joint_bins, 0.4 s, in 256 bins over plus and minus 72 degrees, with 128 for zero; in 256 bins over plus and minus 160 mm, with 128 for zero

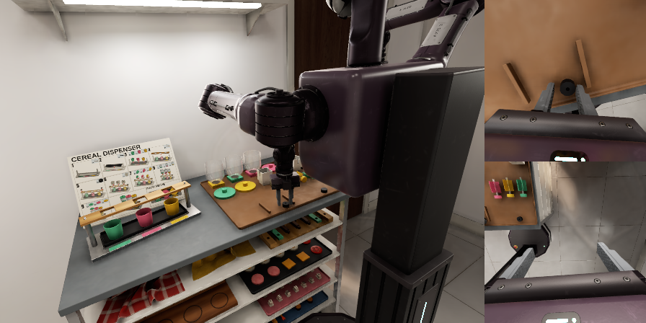R joints 7 144 -8 102 -77 53 97, 361 -470 1210, 0 0 -100, 7 -100 0, 110. L joints 95 7 -122 105 -59 -3 -17, 359 3 827, 0 0 -100, -38 -93 0, 37. Torso joints 743. Base. Camera -351 521 1355, 84 -40 -36, -46 -88 -8

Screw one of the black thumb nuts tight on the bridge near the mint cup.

128 128 128 128 128 128 128 255 127 127 127 126 129 127 128 86 128 128 128 128
